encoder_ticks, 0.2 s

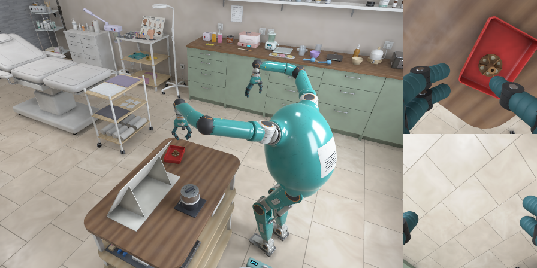R joints 112 76 -76 87 -78 95 143, 550 -307 1002, 1 0 -100, 28 96 0, 107, tips 0 -63 146, 12 61 147, -12 61 147. L joints 118 90 -98 86 -72 84 78, 519 438 960, -1 -1 -100, 49 87 -1, 40, tips 0 29 146, 12 -28 147, -12 -28 146. Torso joints 420. Base. Camera -559 1245 1929, 61 -55 -58, -67 -74 -1
3318,2910,1182,3035,1165,3128,3673,107,0,-63,146,12,61,147,-12,61,147,3388,3071,931,3021,1229,3001,2939,40,0,29,146,12,-28,147,-12,-28,146,420,0,0,2048

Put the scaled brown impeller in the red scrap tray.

done
